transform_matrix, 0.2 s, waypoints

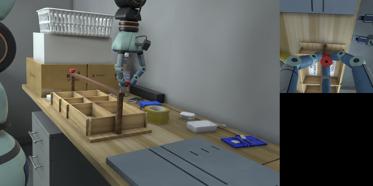R 343 30 197, 0 -1 -100, -90 44 -1, 21, tips 0 -18 146, 16 9 146, -16 9 146. Base. Camera -61 -661 325, 54 82 -20, 84 -54 6
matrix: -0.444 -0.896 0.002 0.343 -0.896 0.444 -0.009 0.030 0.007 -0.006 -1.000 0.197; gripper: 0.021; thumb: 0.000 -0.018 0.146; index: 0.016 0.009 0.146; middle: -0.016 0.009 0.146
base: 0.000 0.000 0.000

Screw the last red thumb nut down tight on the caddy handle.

matrix: -0.206 -0.978 -0.001 0.345 -0.978 0.206 -0.001 0.055 0.001 0.000 -1.000 0.192; gripper: 0.006; thumb: 0.000 -0.009 0.141; index: 0.002 0.001 0.139; middle: -0.003 0.002 0.139
